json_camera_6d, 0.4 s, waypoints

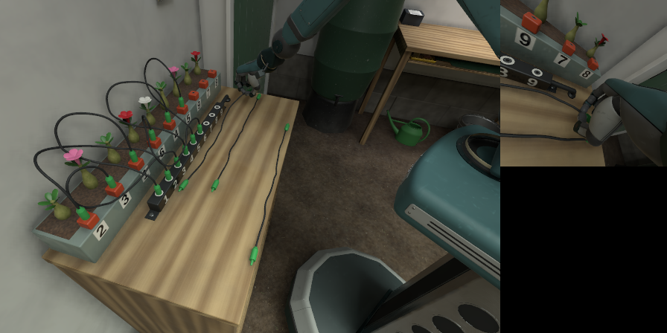R -16 -243 852, -9 66 75, -72 -56 41, 0, tips 18 37 106, 20 52 107, 7 44 64. Base. Camera 1335, 6 -69 -72
{"arm": {"position": [-0.016, -0.243, 0.852], "rotation": [-0.689, 0.502, -0.523, -0.719, -0.561, 0.410], "gripper": 0.000, "thumb": [0.018, 0.037, 0.106], "index": [0.020, 0.052, 0.107], "middle": [0.007, 0.044, 0.064]}, "base": [0.000, 0.000, 0.000]}

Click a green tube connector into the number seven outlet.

{"arm": {"position": [-0.022, -0.219, 0.774], "rotation": [-0.757, 0.098, -0.645, -0.456, -0.787, 0.416], "gripper": 0.001, "thumb": [0.019, 0.048, 0.101], "index": [0.021, 0.042, 0.102], "middle": [0.007, 0.045, 0.063]}, "base": [0.000, 0.000, 0.000]}
